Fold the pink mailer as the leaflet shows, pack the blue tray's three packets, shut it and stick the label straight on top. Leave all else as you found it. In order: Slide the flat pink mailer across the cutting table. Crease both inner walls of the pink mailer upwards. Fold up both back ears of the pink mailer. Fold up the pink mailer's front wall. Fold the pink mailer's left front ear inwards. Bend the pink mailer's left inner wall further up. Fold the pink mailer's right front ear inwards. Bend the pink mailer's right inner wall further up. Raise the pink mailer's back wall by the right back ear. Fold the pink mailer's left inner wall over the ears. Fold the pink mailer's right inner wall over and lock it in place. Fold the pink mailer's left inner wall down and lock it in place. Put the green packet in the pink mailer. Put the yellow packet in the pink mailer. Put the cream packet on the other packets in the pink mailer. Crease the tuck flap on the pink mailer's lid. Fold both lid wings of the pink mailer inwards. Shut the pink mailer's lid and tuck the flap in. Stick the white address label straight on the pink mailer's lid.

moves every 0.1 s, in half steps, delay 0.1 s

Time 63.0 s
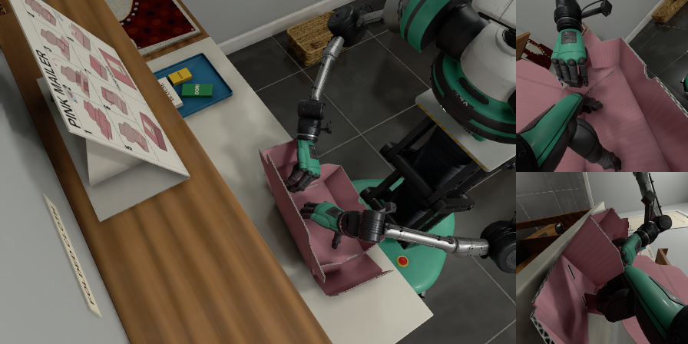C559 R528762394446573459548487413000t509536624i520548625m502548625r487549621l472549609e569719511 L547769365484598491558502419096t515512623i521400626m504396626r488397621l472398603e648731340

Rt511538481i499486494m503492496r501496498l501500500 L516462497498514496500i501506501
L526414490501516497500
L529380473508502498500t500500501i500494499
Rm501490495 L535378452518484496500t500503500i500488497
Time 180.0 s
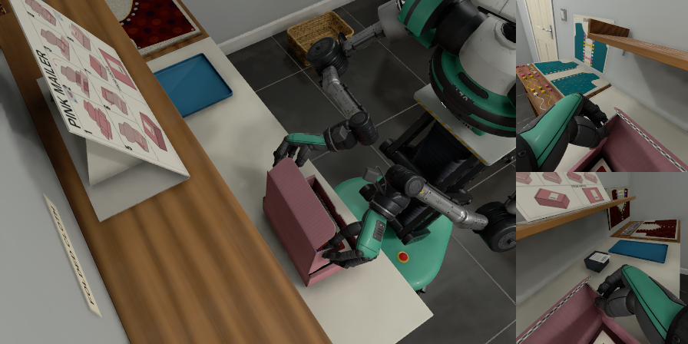C559 R518723383450568447425496566000t517543624i520558627m504554625r489549620l472551609e551716473 L542723333427569494496504600000t517460624i522444626m504449625r488453620l473451609e648735354

R547530506485496534500e530538530 L532528531483502535500
R545536510484494536500t498516493m500495498e544550532 L532534529482504537500
R544544508486496535500e552554531 L531542528480504534500t497483493i498516494
R545552510490498536500t497515494r500499500e552548526 L533550527480502532500
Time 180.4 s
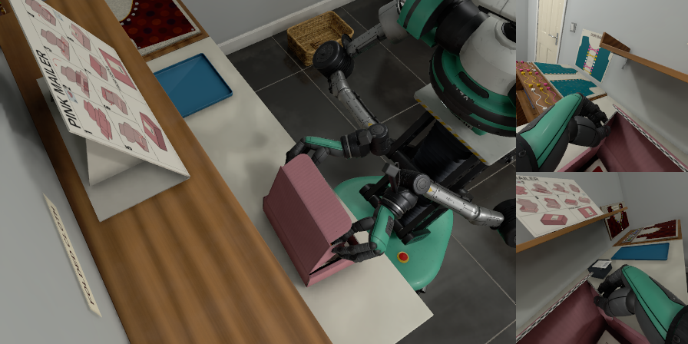C559 R525727386435548441428485567000t518544624i520560627m504555625r488550621l472551609e556722477 L549727337413548486492515599000t518460624i522443627m504449625r488453620l473451609e664740359

R543560511492500535500e557548522 L532560525479498530500
R537566509494500534500e562548519 L529566519480498527500
R530570508494502534500t496516493m500497498r500499500e566546513 L525570515479496525500
R524566509495504531500e562538506 L521568512481496525500
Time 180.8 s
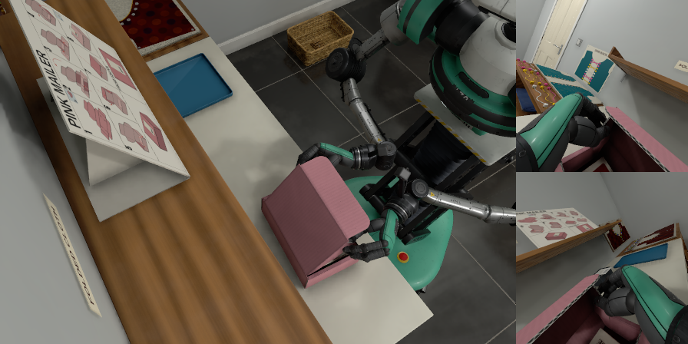C559 R532736389424526440435473571000t517543624i520560627m504553625r488549621l472551609e567732481 L556736341406526478485527595000t517460624i520444626m504449625r488453620l473451609e679742363

R516546506496502520500e543524502 L511548510488498517500t497484493i500517493
R508522498
R502508495i500481493m501498499r500499500 L495508504499502498500
Li499515495
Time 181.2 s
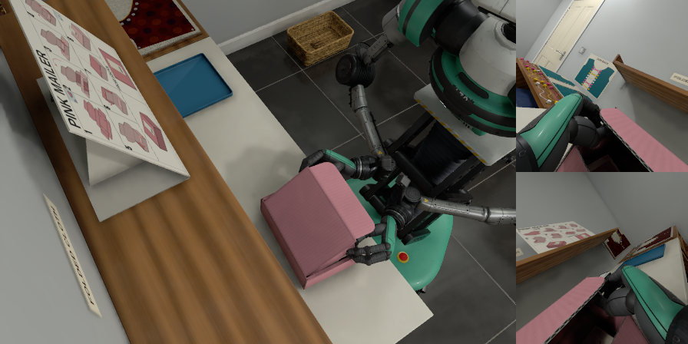C559 R535742391420514441440467573000t516543624i520559627m504553624r488549621l472551609e576737482 L559742341404514474480532592000t517460624i521444626m504450625r488453620l473451609e682742365

hold
Rt496515493i498482493r500499500 L495506503t498492497i499508497m500503498
Lt500501500i500501499m500501500
L496506500499500498500i500500499m500499500r500499500l500499500
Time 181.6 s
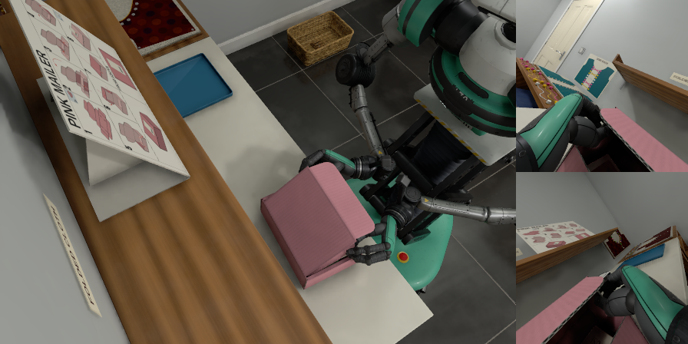C559 R535742391420514441440468573000t517543624i522559627m505553625r487548621l472551609e576737482 L559743342404514475480533592000t517460624i521443627m504450625r488453620l473451609e682742364

L497506499t500502500i500499500m500498500r500498500l500498500
L509502500498500496500t499502500i500500499m500498499r500497500l500497500
Rt495516493i498481493r501499500 L527498505496504495500t499503500i500500499m500498499r500496500l500496500
L544494508493506494500t499509500i500495498m500491500r500487501l500490500
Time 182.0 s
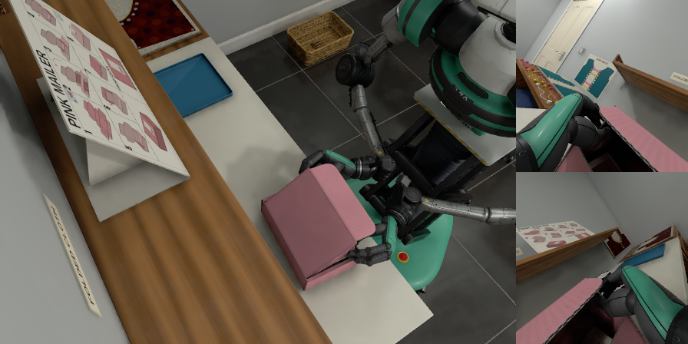C559 R535742391420514441440468573000t517543624i522558626m505553624r487547621l472551609e576737482 L560743342404515474481534592005t517463624i521439627m504447625r488450620l473449609e682742364

L551492509491506495500t499514500i500489498m500483500r500483501l498482500
Ri497484494m500499500r500499499 L540490486491510485500t499517500i500483497m501481499r499480501l500479500
L519486447487518464500t499513501i500488500m500485500r500488501l500484500
Ri496483493 L496476427483526450500t499507500i500495501m500493500r499490500l501490500e534440402
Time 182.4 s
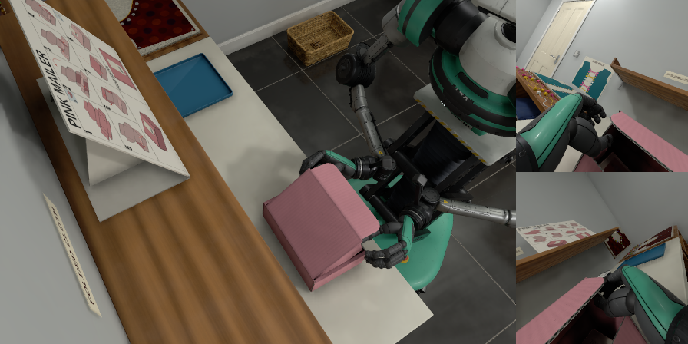C559 R535742390421514441440468573000t517542624i523557627m505553625r488547621l472551609e576737482 L569741341404521480490540591036t515478624i521425624m504428625r488430621l472428610e693738360

Ri497481492 L484468437482532444500e513428388
L473464453482532442500e492422384
L469464468482532442500t499495499i500501500r500499500e475416390
Ri496485494m500497498 L467462478482530442500t500498500e462414401
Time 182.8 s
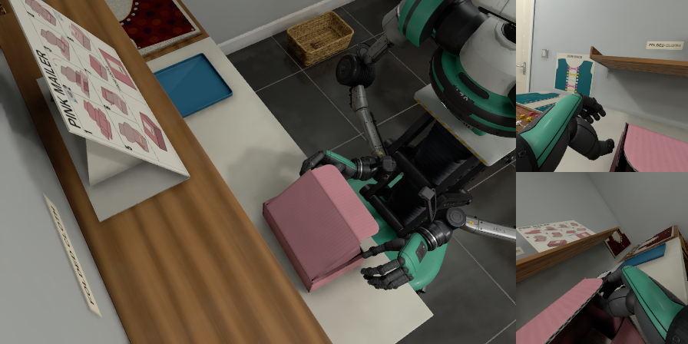C559 R535743390421515441440468573000t518541624i525556626m505552624r488546620l472551609e576737482 L566736330416554494526548584045t515483624i521423625m504424625r487423621l473421610e696725340

L471464485482530442500
Ri496484493 L475462494481532441500
L478464504483532440500t500501500
L478460515483532441500
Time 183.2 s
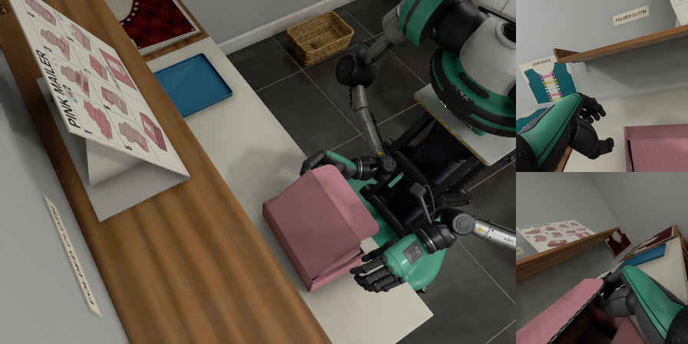C559 R535743390421515441440467573000t517541624i522556626m504551624r488546620l472551609e576737482 L561730327443582500560541569043t515482624i521424625m504424625r487423621l473421610e687709323

L479460525482532442500
L479460545480530448500
L480464574480526458500
L481474604481520478500
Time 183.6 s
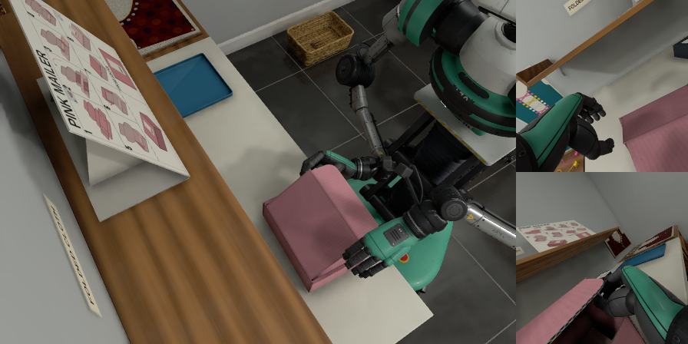C559 R535743390421515441440467573000t517541624i523556626m504551624r488546620l472551609e576737482 L558723333478597497584521550044t515483624i521424625m504424625r487423621l473421610e670703317

L485486627485510501500
L484504636e421530535
Rt494518492i497483493 L479522634502500499500
L477536601507500488500
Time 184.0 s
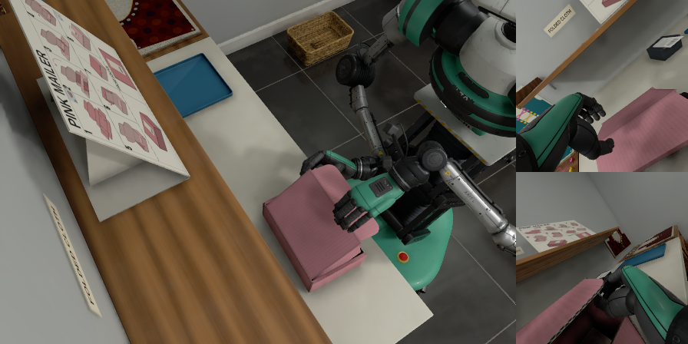C559 R535743390421515441440467573000t517541624i522556626m504551624r488546620l472551609e576737482 L555721358480598490588522543044t515483624i521424625m504424625r487423621l473421610e652707322

L482546551509500482500
L489542510503500492500
L496528495494500512500
L501514497492500521500t500499500
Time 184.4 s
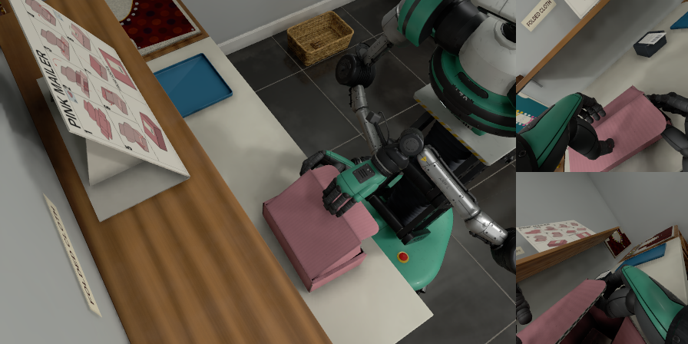C559 R535743390421515441439467573000t515541624i520556626m504552624r488546620l472551609e576737482 L552729368487599493589514544045t515484624i521424625m504424625r487423621l473421610e642711329

L502506499493500514500
hold
hold
hold
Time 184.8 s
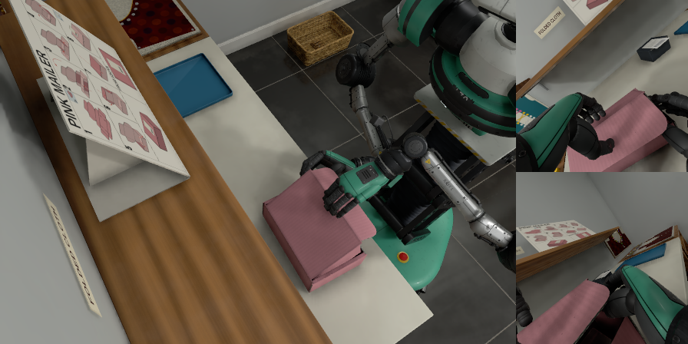C559 R535743390421515441439467573000t515541624i519556626m504552624r488546620l472551609e576737482 L552730367479597489587523543044t515483624i521424625m504424625r487423621l473421610e645713328

R496502502t497509497i500491497m500499500
R495502503503498501500t501500500i500499500m500499500e508504507 Lt499498500
R493502503t500499500i500501500m500501500r500501500l500501500e514506511
R498502505t500499500i500502500m500502500r500502500l500502500e515506513
R512498516503498501500t498499500i500503500m500503500r500503500l500503500
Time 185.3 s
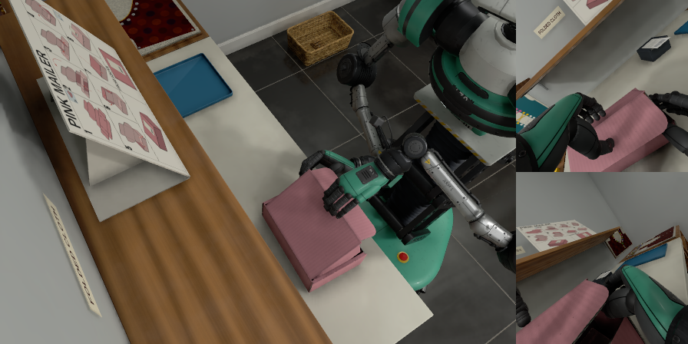C559 R535743390421515440439466572000t516539625i519556626m504552624r488546620l472551609e578738483 L552730367479597490587523543044t515483624i521424625m504424625r487423621l473421610e645713328

R528494527505496502500t499499499i500503500m500504500r500504500l500504500 Lt499499501
R537492536508494503500t499492499i500507500m500509501r500514501l500512500
R536490538511494504500t499486498i501511499m500513501r500518501l499515500
R522486551522492501500t499487499m500512501l500511500
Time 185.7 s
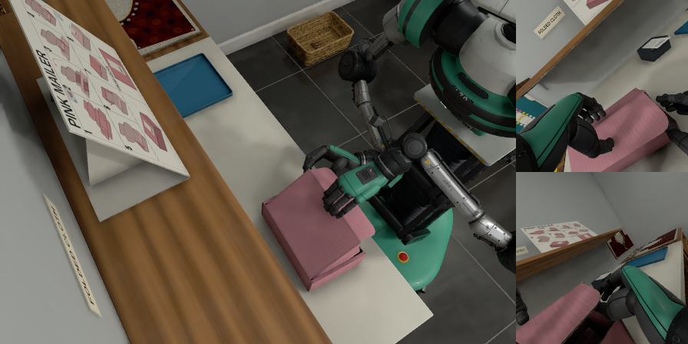C559 R539742395423516439437464569010t515534625i520561626m504557624r488553620l472557609e579737489 L552730367479597490587523543043t515482625i521424625m504424625r487423621l473421610e645712328

R504482560536492496500t500494500r499510501l500509500
R484480550550490494500 Lt500500499
R470480530558488492500m500501500e459452553 Lt500501499
R461478516565486492500m500501500r500501500e454450537
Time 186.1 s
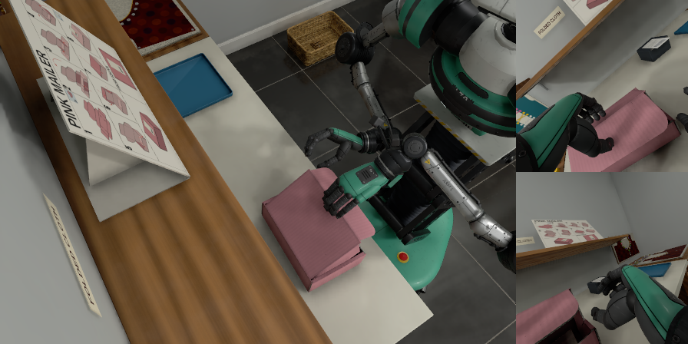C559 R541740405427532440433451555031t515523624i520570625m504569625r487570622l472571609e576732503 L552730367479597490587523543042t515481625i521424625m504424625r487423621l473421610e645712328

R461480512566486491500e456452529
R461482512566488491500e459454521
R461482512565486492500
R460484508563482492500 Lt500501500
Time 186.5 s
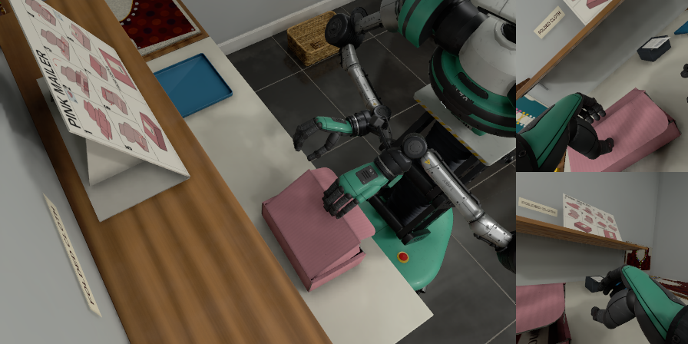C559 R533737409435561454425437522032t515523624i520570625m504570625r487570622l472572609e567722509 L552730367479597490587523543043t515482624i521424625m504424625r487423621l473421610e645712328

R458486504561476493500
R454488497556468491500
R452492492549458490500
R449500482537448489500 Lt501501500
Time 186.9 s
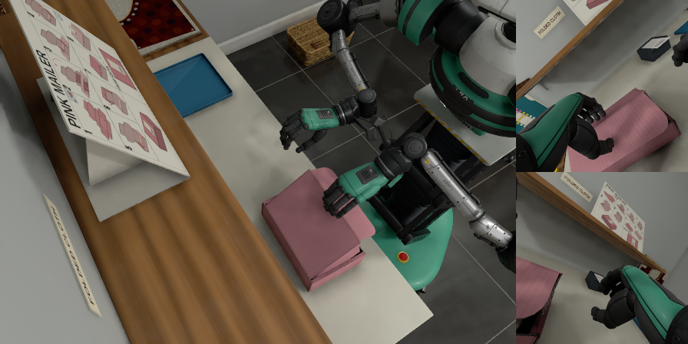C559 R525735411445579475422440483032t515523624i520570625m504570625r487570622l472572609e560712512 L552730367479597490587523543043t515482624i521424625m504424625r487423621l473421610e645712328

R449504476526440490500
R449506471518436487500
R451506470513436485500
R453504471511440486500 Lt500500501
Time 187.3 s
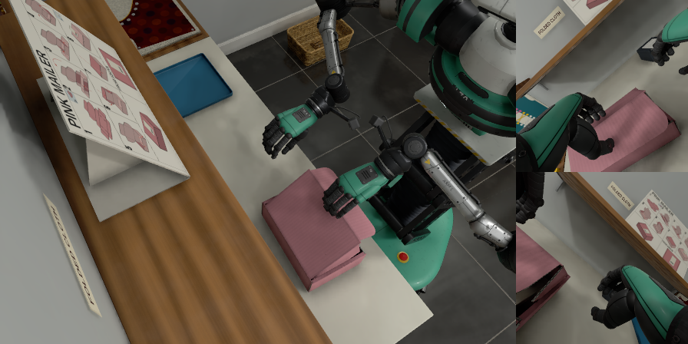C559 R516736406461589475433454442032t515523624i520570625m504570625r487570622l472572609e556698518 L552730367479597489587523543044t515483624i521424625m504424625r487423621l473421610e645712328

R457504474509446487500
R460504472508450489500
R465508468507452492500
R467510467508454494500
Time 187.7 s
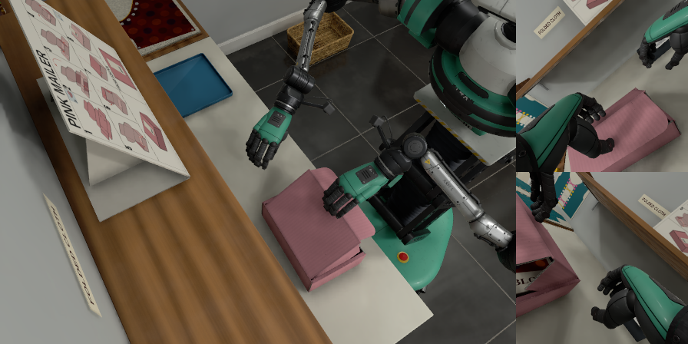C559 R508737400481594470457465417032t515523624i520570625m504570625r487570622l472572609e551691516 L552730367479597489587523543044t515483625i521424625m504424625r487423621l473421610e645712328

R470514461509450496500
R474520450508446498500
R480524439509440500500 Lt500500499
R483528431509436505500
